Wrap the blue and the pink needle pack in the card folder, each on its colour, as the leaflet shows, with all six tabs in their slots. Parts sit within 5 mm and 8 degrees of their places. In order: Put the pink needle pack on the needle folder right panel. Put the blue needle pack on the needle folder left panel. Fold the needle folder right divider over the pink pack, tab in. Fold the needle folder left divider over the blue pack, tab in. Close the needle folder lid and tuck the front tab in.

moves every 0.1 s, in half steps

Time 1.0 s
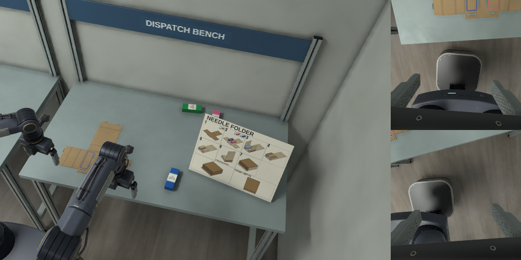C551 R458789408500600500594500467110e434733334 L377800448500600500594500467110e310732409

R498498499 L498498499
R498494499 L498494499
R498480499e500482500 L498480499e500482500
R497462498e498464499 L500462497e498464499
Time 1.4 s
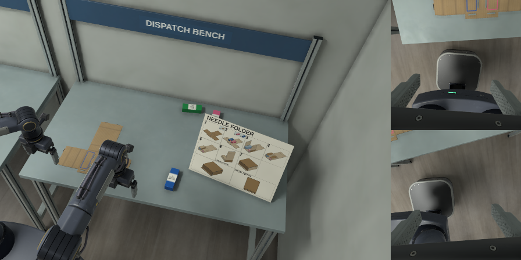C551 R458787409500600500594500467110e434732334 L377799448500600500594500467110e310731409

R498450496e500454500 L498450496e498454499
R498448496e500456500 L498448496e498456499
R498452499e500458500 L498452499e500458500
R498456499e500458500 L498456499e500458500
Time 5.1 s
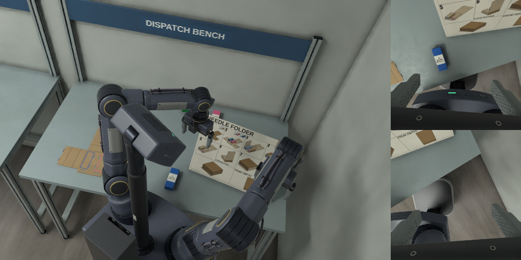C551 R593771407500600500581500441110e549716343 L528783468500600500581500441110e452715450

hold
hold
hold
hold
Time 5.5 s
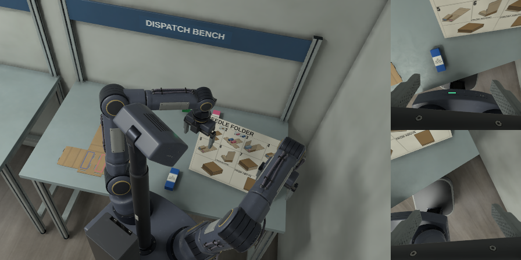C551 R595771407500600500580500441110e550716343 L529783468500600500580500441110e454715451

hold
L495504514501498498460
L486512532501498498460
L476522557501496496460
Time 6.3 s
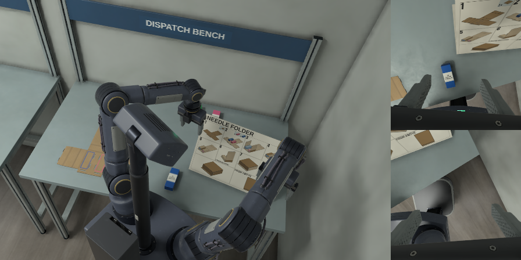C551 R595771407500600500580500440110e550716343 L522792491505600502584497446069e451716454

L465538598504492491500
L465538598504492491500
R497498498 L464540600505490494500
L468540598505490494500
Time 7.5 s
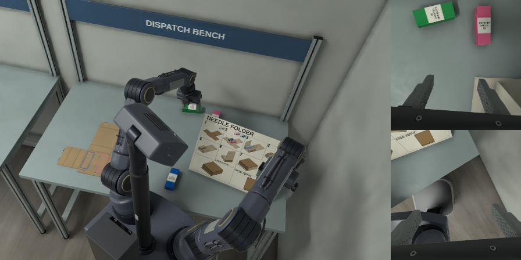C551 R595771407500600500580500440110e550716343 L527823549519598511591486461068e472736484

L570554567506490492500
L577554554505492494500
L584552542503492492500
L591554532503492492500
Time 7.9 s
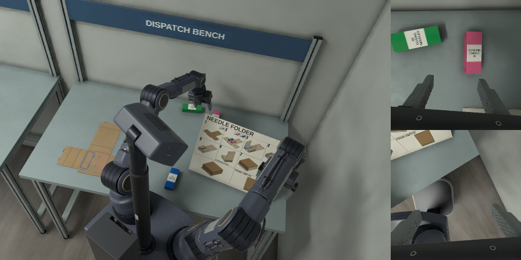C551 R595771407500600500580500440110e550716343 L541833560523596514592483466068e485753493

L586554521505494494500
L573558509504496495500
L550556502502496497500
L528542499
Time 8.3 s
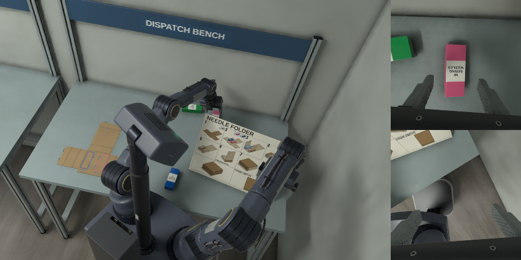C551 R595771407500600500580500441110e550716343 L558847565525595517593481470068e496769495

L515530496
L505514496501500498500
hold
hold
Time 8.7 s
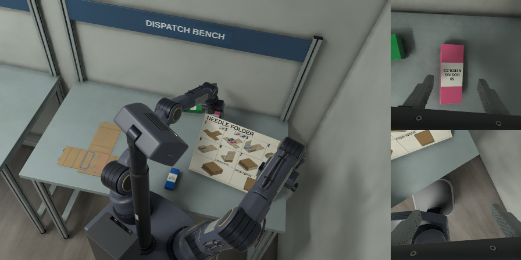C551 R595771407500600500580500440110e550716343 L560852564526595517593480470068e498772496

hold
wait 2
L497496498
hold
hold
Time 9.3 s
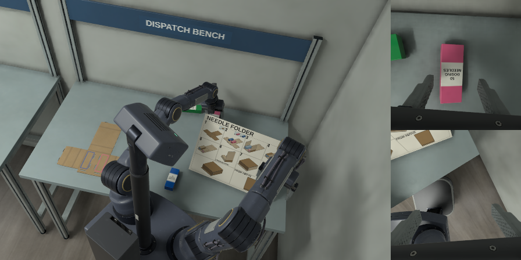C551 R595771407500600500580500440110e550716343 L560851564526595518593480470068e497772496

hold
L498510499
L497524500
L497536500
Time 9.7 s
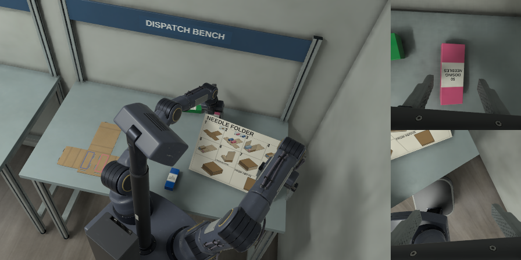C551 R595771407500600500580500440110e550716343 L560854564526595517593480470068e498773496

L499538502501500498462
L497530500
L497520500
L498510499
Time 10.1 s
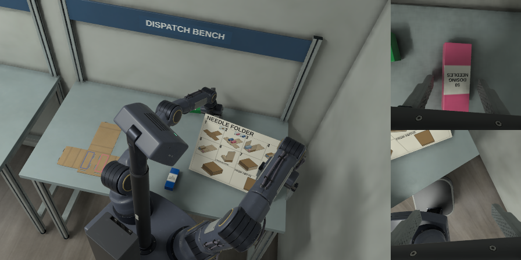C551 R595771407500600500580500440110e550716343 L559861565526595518593480470064e498777497

hold
hold
hold
hold
hold
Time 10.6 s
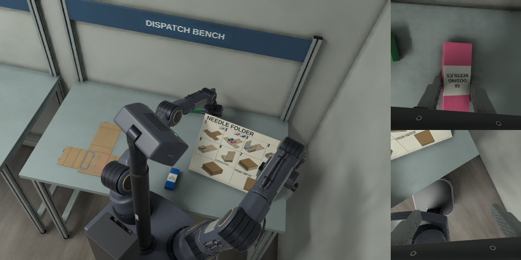C551 R595771407500600500580500440110e550716343 L560861565526595518593480470043e498778497

L498468499
L498440499
L498424499
L497432498
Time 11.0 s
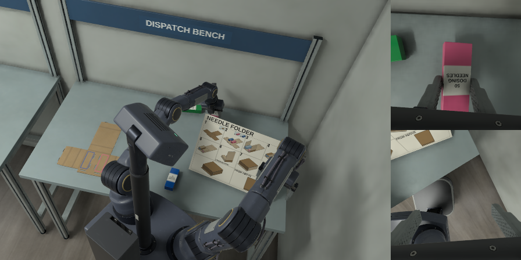C551 R595771407500600500580500440110e550716343 L560850565526595518593480470042e497772496

L498456499
L500482497
hold
L498498499
hold
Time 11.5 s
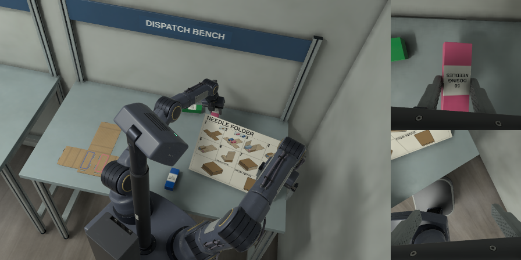C551 R595771407500600500580500440110e550716343 L560846565526595518593480470042e497769495

B498505507
B493515519
B488526532
B483535545
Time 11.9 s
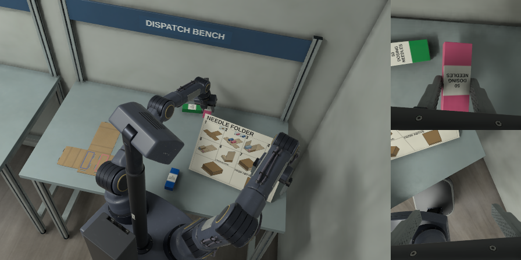C551 R588771414499600500583500445110e546716347 L545846569525595519595480474042e485769497

B478544557
B474550565
B471554571
B470557575
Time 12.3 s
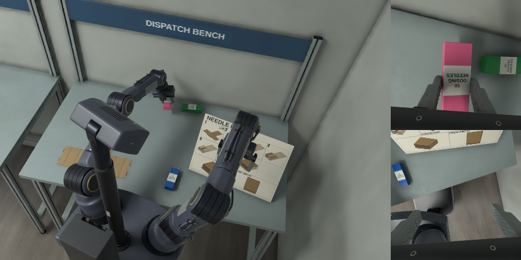C551 R562771432500600500591500458110e529716362 L495846579522595523597480490042e442769497

L501496496500500500500 B469559578
B470556574
B471555572
B475549564
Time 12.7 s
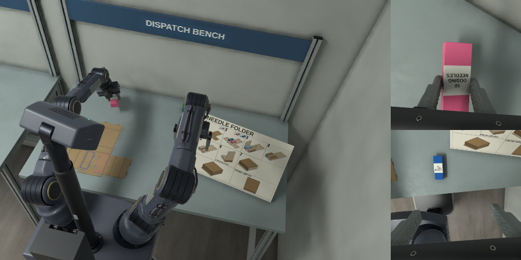C551 R517771453500600500598500482110e505716375 L415846578516595527597479514042e390769488

B479542555
B483534544
B488525532
B493514519
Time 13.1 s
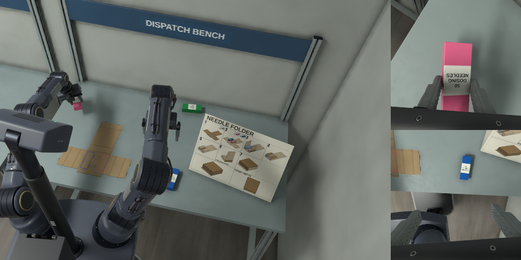C551 R491771459500600500600500496110e490716380 L373846569512595529594479527042e361770476

hold
hold
hold
hold
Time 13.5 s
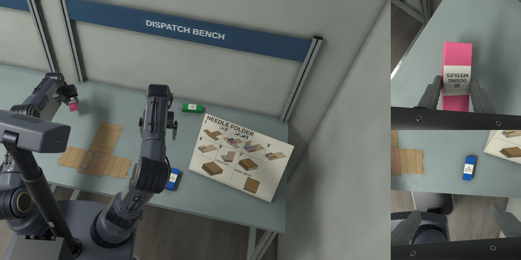C551 R490771460500600500600500497110e489716381 L371846568512595529594480528042e359770475

hold
hold
hold
L507498483500502500500
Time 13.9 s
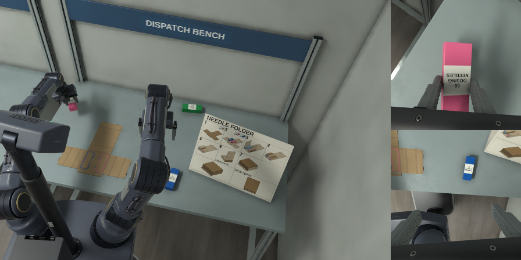C551 R489771459500600500600500497110e489716381 L370846568512595529594480528042e358769475

L517498467500506500500
L532496447500510500500
L545498426500514500500
L554498410500516500500
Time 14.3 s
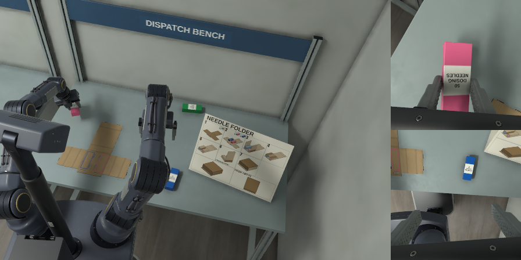C551 R489771459500600500600500497110e489716381 L375846560513595529595480523042e358757470

L554498406500516500500
L557500403500518500500
L556500404500518500500
L556500404498518499500
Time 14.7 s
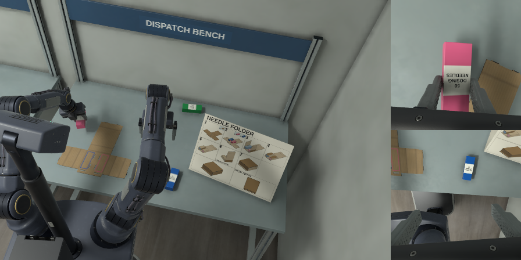C551 R489771459500600500600500497110e489716381 L387847540517595528597480511042e360744462

L556498404498518499500
L557500403500518500500
L557500403500518500500
L556500404499516502500
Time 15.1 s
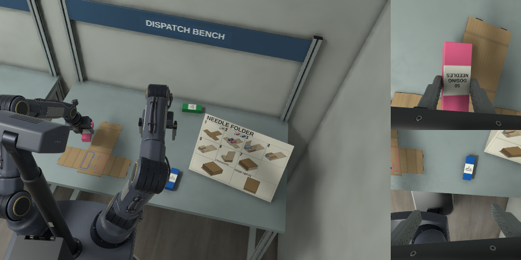C551 R489771459500600500600500497110e489716381 L399847520520595525598480498042e363735454

L556500404500516500500
L556500404500518500500
L553500408498518499500
L551504411498516499500
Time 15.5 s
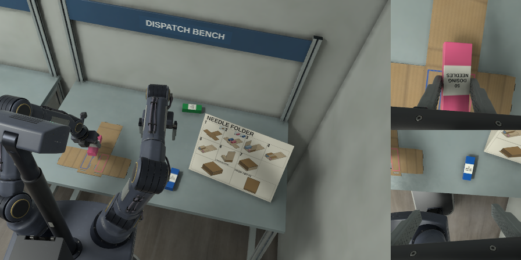C551 R490771459500600500600500497110e489716381 L413847498523595522597480484042e369730448

L545512419500514500500
L530528445500510500500
L518540466500506500500
L506538485
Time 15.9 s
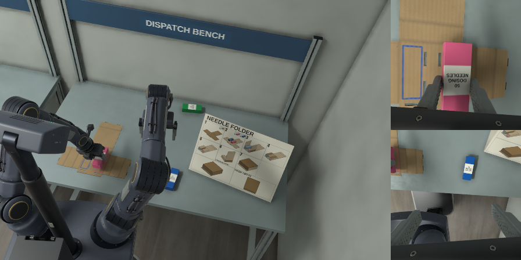C551 R490771459500600500600500497110e489716381 L419852486525595520595480478042e377730446

L502528494
L500514497
hold
L497498498
hold
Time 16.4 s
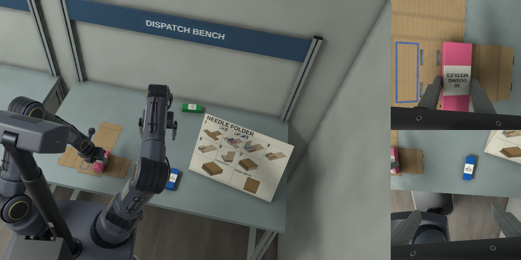C551 R490771459500600500600500497110e489716381 L420857485525595520595480477042e379732448

hold
hold
L498498499
L497498500
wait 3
L498506499
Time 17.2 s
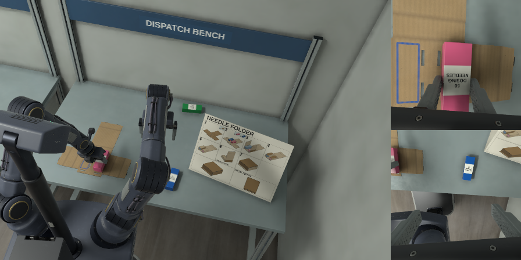C551 R490771459500600500600500497110e489716381 L420857485525595520595480477042e379732448

L497514500500502500500
L496516502
L497512500500500500515
L498506499
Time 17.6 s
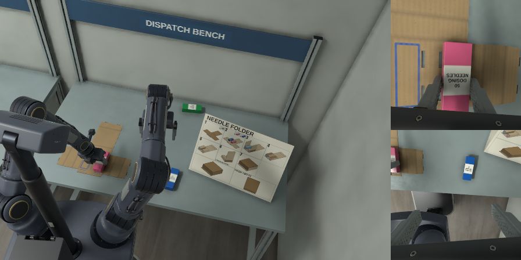C551 R490771459500600500600500497110e489716381 L420860486525595520595480476042e379734451

hold
hold
hold
hold
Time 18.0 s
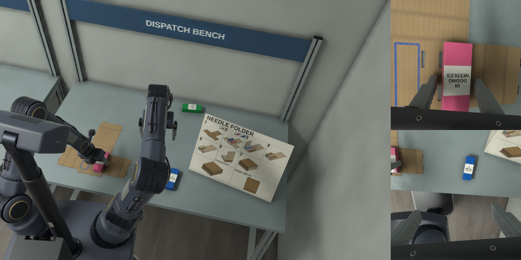C551 R490771459500600500600500497110e489716381 L420861486525595520595480477057e380734451

hold
hold
R501512498500502500460 L500482497
R506532502500504500460 L497464498
R512560504500506500460 L486444502498500496500
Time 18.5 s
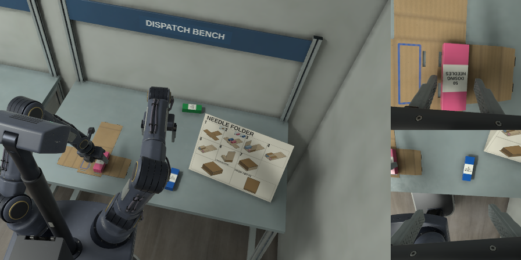C551 R491776460500600500600500495093e489716381 L419856486525595520595480476057e378732449

R517582507500506500468 L468434506495502494472
R518598509500508500500 L439440512491502488500
R520602510501510498500 L417456516487502483500
R520604510501510498500 L401466519484502481500
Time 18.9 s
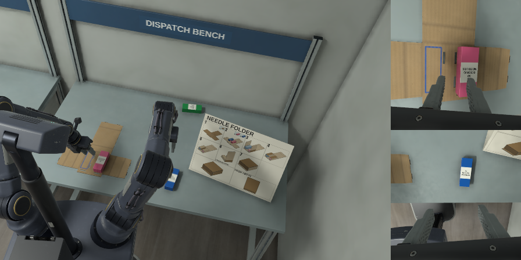C551 R495794462500600499599500490068e491716386 L408845488532594514593471477033e355729446

R522606511503510500500 L396470523483504480500
R524606511502510501500 L395472522484504478500
R523604509500510500500 L395472522484504478500
R523604509501510498500 L395472522484504478500
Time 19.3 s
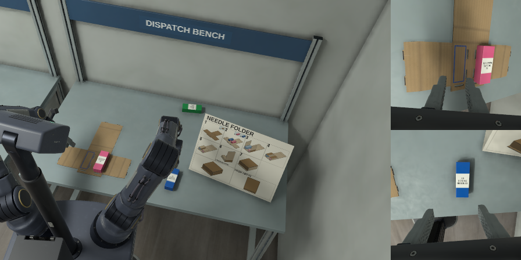C551 R500817464499600499598500482068e496718398 L386839493546589502587455479029e329734443

R523606509501510498500 L396472523483502480500
R523604509501510498500 L400474521484502481500
R520600510500508500500 L410478518486504482500
R517590507502506501500 L431484513489502487500
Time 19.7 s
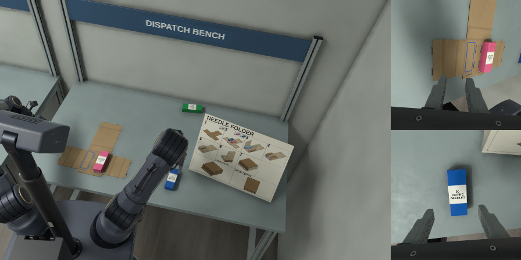C551 R505842467500600499597500475068e503724413 L363833499560580490578439483029e318741441

R512580504503504500500 L452488507492500491500
R506554499 L479494502
R501534498 L493498500
hold
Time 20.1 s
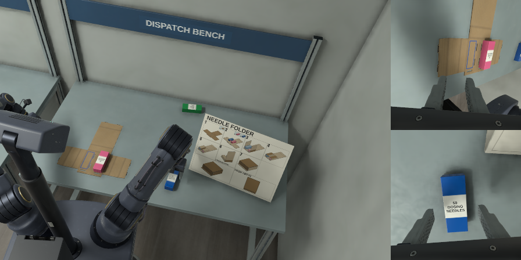C551 R506853467500600500597500474068e506729423 L359832500562578488576437485029e316743441

hold
R500498497
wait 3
R501498498
hold
hold
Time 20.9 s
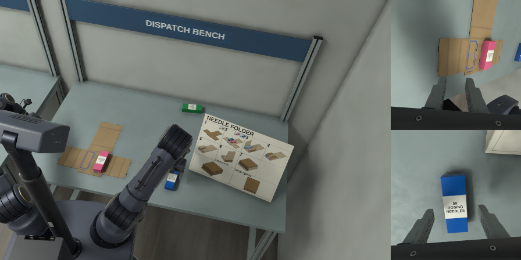C551 R506853467500600500597500474068e506730423 L359832500562578488576437485029e316743441

hold
R500510500
R500522500
R498532499
R498536499500500500462e513524527
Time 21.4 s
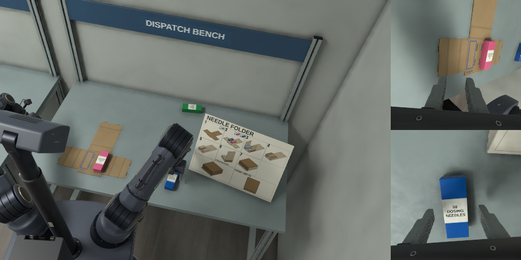C551 R506856468500600500597500474068e507732426 L359832500562578488576437485029e316743442

R498532499
R501522498 L502498497
R501510498
hold
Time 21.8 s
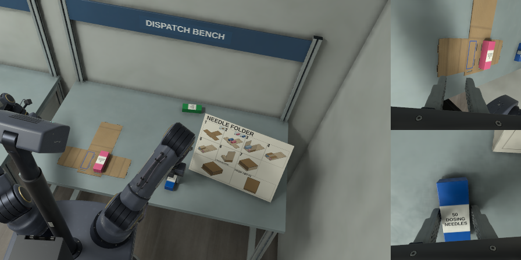C551 R506862468500600500596500474040e509735430 L359832500562578488576437485029e316743441

hold
hold
hold
R500472497
R500446497
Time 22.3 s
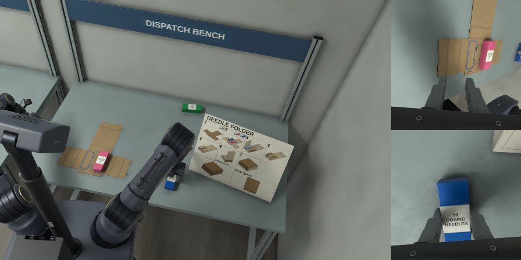C551 R506861468500600500597500474039e508734428 L359832500562578488576437485029e316743441

R500432497
R500436497
R500462500
R500486500
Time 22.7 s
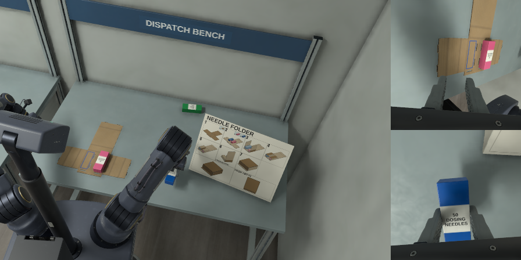C551 R506849468500600500597500474039e506728420 L359832499562578488576437485029e316743441

hold
hold
R487498501
R468498506
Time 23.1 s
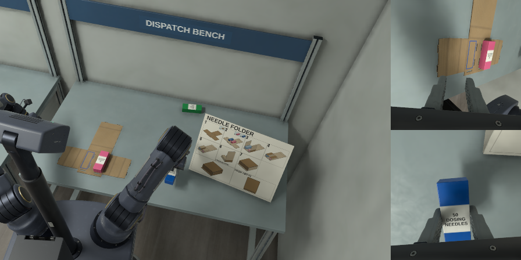C551 R505849468500600500596500474039e505728420 L359832500562578488576437485029e316743441

R439498512
R418498517500498500500 L498500499
R401498519
R399498520500498500500
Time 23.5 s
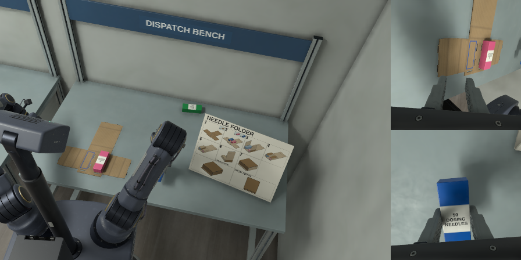C551 R489849472500600500597500475039e500727426 L359832500562578488576437485029e316743442

R397498521
R396498520500498500500
R395498522e461510546
R395498522502498501500
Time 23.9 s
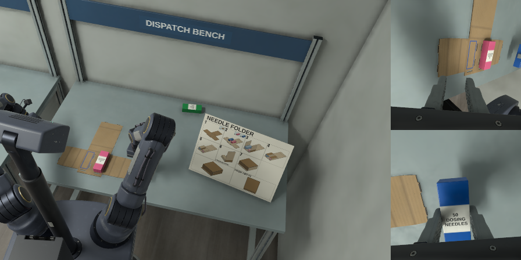C551 R466849477501600500597499476039e492729435 L359832500562578488576437485029e316743441

R395498522500498503500
R395498522
R393498521500496500500
R395498522
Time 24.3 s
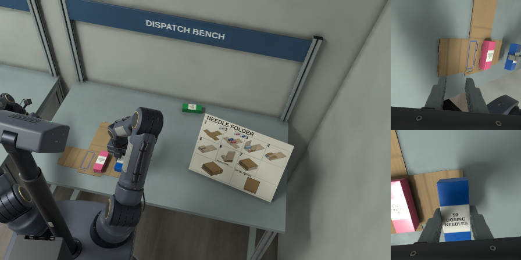C551 R444849482500600500597499477039e480731444 L359832500562578488576437485029e316743441

R395498522
R395498522502498501500
R395498522
R397500521502498501500
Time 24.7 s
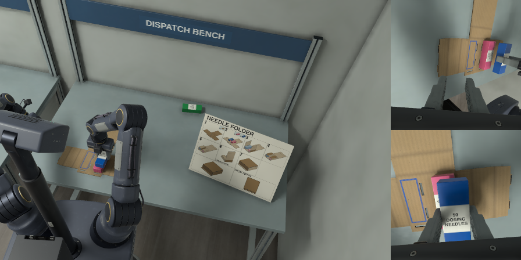C551 R421849487501600500598499479039e465736451 L359832500562578488576437485029e316743441

R406506520499498502500e440536531
R418512517e447538528
R443526510502498501500e457536525
R466538505
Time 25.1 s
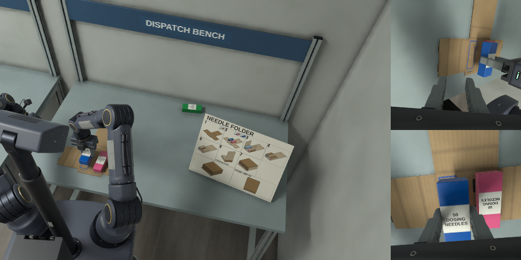C551 R405851491500600499598500480039e453743457 L359832500562578488576437485029e316743441

R489538502
R497526500
R501512498
R502502497
